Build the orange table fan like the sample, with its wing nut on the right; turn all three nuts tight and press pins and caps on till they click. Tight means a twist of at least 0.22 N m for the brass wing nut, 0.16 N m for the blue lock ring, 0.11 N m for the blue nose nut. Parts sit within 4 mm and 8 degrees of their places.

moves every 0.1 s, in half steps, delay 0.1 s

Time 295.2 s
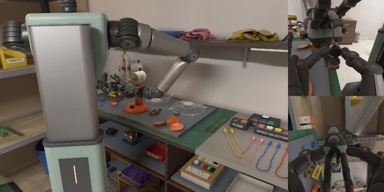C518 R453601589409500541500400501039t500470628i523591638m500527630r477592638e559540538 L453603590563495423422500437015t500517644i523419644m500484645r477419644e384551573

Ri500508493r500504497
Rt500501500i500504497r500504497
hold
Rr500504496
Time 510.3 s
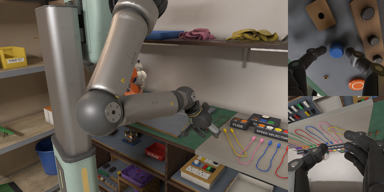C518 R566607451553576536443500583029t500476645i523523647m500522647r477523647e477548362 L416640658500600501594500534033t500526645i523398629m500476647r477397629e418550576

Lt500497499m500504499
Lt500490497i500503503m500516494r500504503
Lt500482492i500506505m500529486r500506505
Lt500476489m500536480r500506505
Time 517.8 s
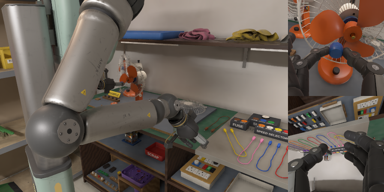C518 R549607433553576537443500582029t500476645i523523647m500522647r477523647e461548343 L461594595561518577580490440019t500520644i523422645m500483646r477422645e395567468

Le452490519
L499500501e431484531
Le426482538
Le426480543
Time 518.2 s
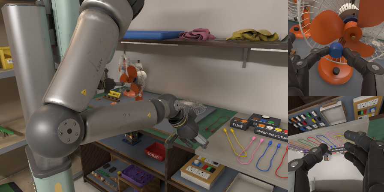C518 R549607433553576537443500582029t500476645i523523647m500522647r477523647e461548343 L461594595561519577579490440019t500520644i523422645m500483646r477422645e386565472

Le430478548
L500498500e435474554
Le441472560
Le446472563
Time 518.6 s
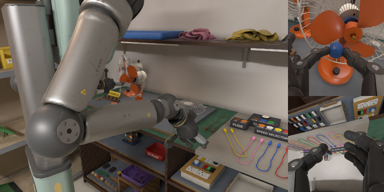C518 R549607433553576537443500582029t500476645i523523647m500522647r477523647e461548343 L461594595561518577579489440019t500520644i523422645m500483646r477422645e368558485

Le452472566
Le459472570
Le464470573
Le473472568
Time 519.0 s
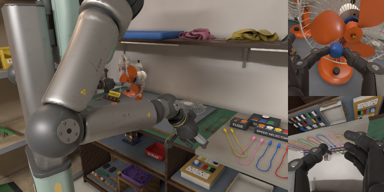C518 R549607433553576537443500582029t500476645i523523647m500522647r477523647e461548343 L461594595561519577579489440019t500520644i523422645m500483646r477422645e359552501

hold
hold
L499498499
hold
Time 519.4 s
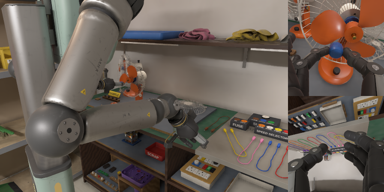C518 R549607433553576537443500582029t500476645i523523647m500522647r477523647e461548343 L461594595561519577579489440019t500520644i523422645m500483646r477422645e357550505

hold
L507496496504500499500
L513490491509500495500
L521484481513500488500e518518487
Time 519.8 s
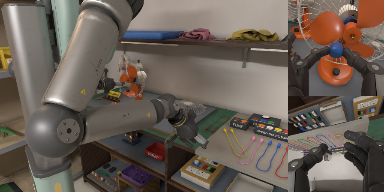C518 R549607433553576537443500582029t500476645i523523647m500522647r477523647e461548343 L462593594561515578579490440019t500520644i523422645m500483646r477422645e358551504

L527480476519500485500
L523484481516500488500
L518488487510500491500
hold
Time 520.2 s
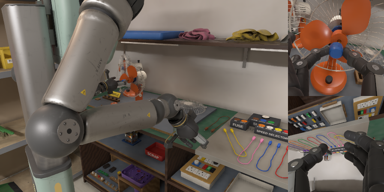C518 R549607433553576537443500582029t500476645i523523647m500522647r477523647e461548343 L466590590562502579578489439019t500520644i523422645m500483646r477422645e362555501

hold
hold
L500500500
L501500501
L507500507499502501500
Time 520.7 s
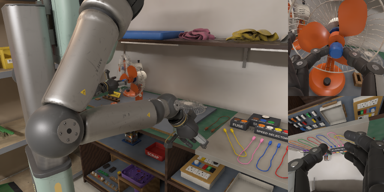C518 R549607433553576537443500582029t500476645i523523647m500522647r477523647e461548343 L467589590562500579578489439019t500520644i523422645m500483646r477422645e363556500

L511500515497502503500
L512498516
L509498510
L505500506
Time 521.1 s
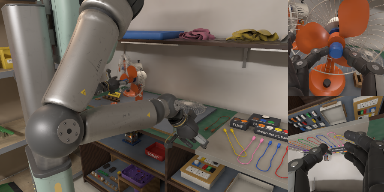C518 R549607433553576537443500582029t500476645i523523647m500522647r477523647e461548343 L469589593563502578578489438019t500520644i523422645m500483646r477422645e364557503

L504500504
hold
hold
hold
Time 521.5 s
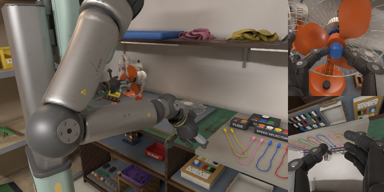C518 R549607433553576537443500582029t500476645i523523647m500522647r477523647e461548343 L470589593563502578578489438019t500520644i523422645m500483646r477422645e365557503

hold
L501498501
L504498504
L505500506
hold
L501500501
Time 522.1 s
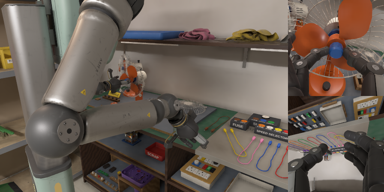C518 R549607433553576537443500582029t500476645i523523647m500522647r477523647e461548343 L471589594563502578578489438019t500520644i523422645m500483646r477422645e366557504

hold
hold
L501498501528502537500
L501498501556502570500e491488538
L501498501566502584500
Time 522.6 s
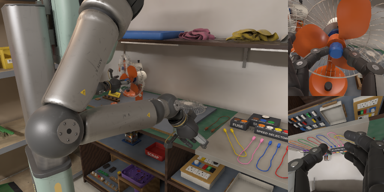C518 R549607433553576537443500582029t500476645i523523647m500522647r477523647e461548343 L471589594563502578577512438019t500520644i523422645m500483646r477422645e365556508

L501500501566502584500
L501498501566504584500
L503498500567504585500
L503498500567502585500e498488542
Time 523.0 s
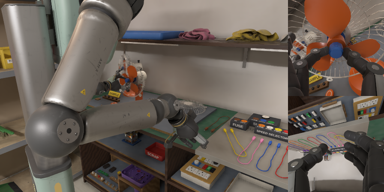C518 R549607433553576537443500582029t500476645i523523647m500522647r477523647e461548343 L471589594563502578547579461019t500520644i523422645m500483646r477422645e363554515

L503500500567502585500
L501500501565502586500
L503500500564502585500
L503498500566502584500
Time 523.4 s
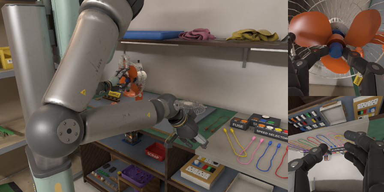C518 R549607433553576537443500582029t500476645i523523647m500522647r477523647e461548343 L471589594563502578495600502020t500520644i523422645m500483646r477422645e363552522

L501500501567502585500
L501500501565502586500e504486537
L500500500565502586500
L501500501567502585500
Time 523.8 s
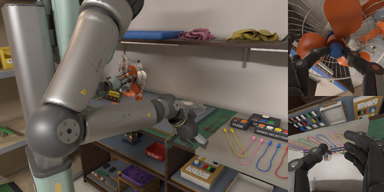C518 R549607433553576537443500582029t500476645i523523647m500522647r477523647e461548343 L471589594563502578436558550019t500520644i523422645m500483646r477422645e364549530

L501500501566502584500
L500500500567502585500
L500500500567502585500
L501500501567502585500
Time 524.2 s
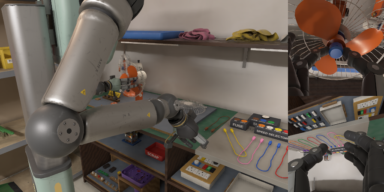C518 R549607433553576537443500582029t500476645i523523647m500522647r477523647e461548343 L471590594563502578424482562019t500520644i523422645m500483646r477422645e365547535

L501498501567500585500
L501500499567500585500
L501500501566502584500
L501500501566502584500e510490526
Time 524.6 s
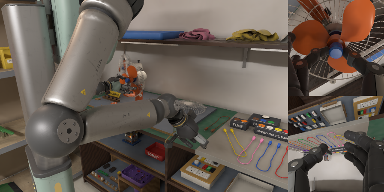C518 R549607433553576537443500582029t500476645i523523647m500522647r477523647e461548343 L471590594563502578458417536019t500520644i523422645m500483646r477422645e367546539

L500500500562502579500
L501500501540502550500
hold
L500500500503500503500
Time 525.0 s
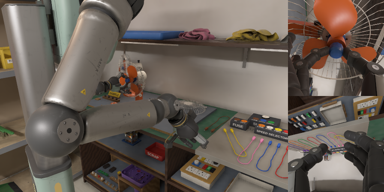C518 R549607433553576537443500582029t500476645i523523647m500522647r477523647e461548343 L471590594563502578501400502019t500520644i523422645m500483646r477422645e368544542

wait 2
Lt500482493m500527487
Lt500494498m500510497
Lt500501500m500500501
Lm500499500
L503498500
Lt500500499m500500499
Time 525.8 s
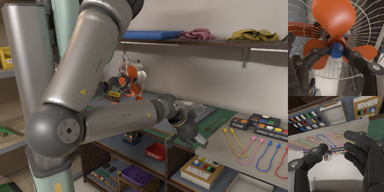C518 R549607433553576537443500582029t500476645i523523647m500522647r477523647e461548343 L471590594563502578501400502024t500522644i523422645m500480647r477422645e368544542

Lt500503500i500497499m500497500r500497499
Lt500506500i500490495m500493500r500490495
Lt500508501i500486493m500492500r500483491
Lt500504501i500486492m500496500r500484490
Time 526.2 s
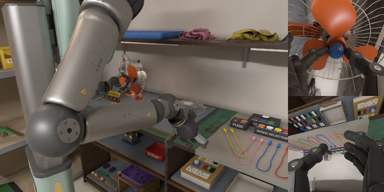C518 R549607433553576537443500582029t500476645i523523647m500522647r477523647e461548343 L471590595563502578501400502033t500526644i523415641m500475646r477414641e368544542

L499500499495500494500i500487492r500486490
L497500497472500461500i500489491r500490492
L496500496448500425500i500491493
L497500497435500411500
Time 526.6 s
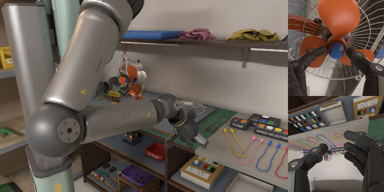C518 R549607433553576537443500582029t500476645i523523647m500522647r477523647e461548343 L471590594563501578482403516036t500528645i523401633m500474646r477400632e368545541

L499500499428502409500
L499498499426502408500r500499499
L500498497426500408500
L501498499426500408500e495508480
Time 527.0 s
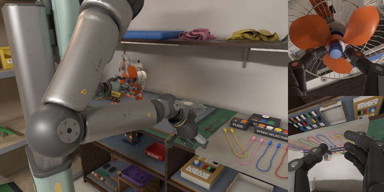C518 R549607433553576537443500582029t500476645i523523647m500522647r477523647e461548343 L471590594564499577431455557036t500528645i523398630m500474646r477398630e366547536

L499500499426500408500
L499500499428500409500
L500498497428502409500
L500498500428502409500
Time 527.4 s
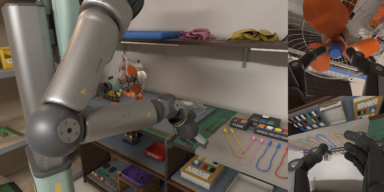C518 R549607433553576537443500582029t500476645i523523647m500522647r477523647e461548343 L471590594564499577434550555036t500528645i523398630m500474646r477398629e365549529

L500498500426500410500e495508474
L499500499426500410500
L499498499426500408500
L499498499426500408500
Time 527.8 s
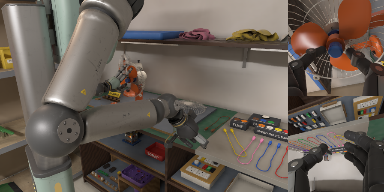C518 R549607433553576537443500582029t500476645i523523647m500522647r477523647e461548343 L471590594563500577478596518036t500528645i523398630m500474646r477398629e364551524

L500500497426502408500e500512467
L501500499428502409500
L500500500428500409500
L499498499426500408500e505512461
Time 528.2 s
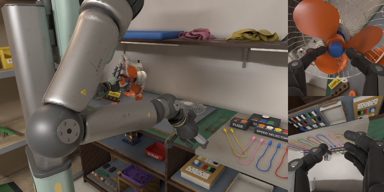C518 R549607433553576537443500582029t500476645i523523647m500522647r477523647e461548343 L471590594564500577543583465036t500528645i523398630m500474646r477398629e363554516

L499498499426500408500
L500500500428500409500
L500500500432500416500t500498500m500501500e509512465
L500500500457500447500t500494500m500505500
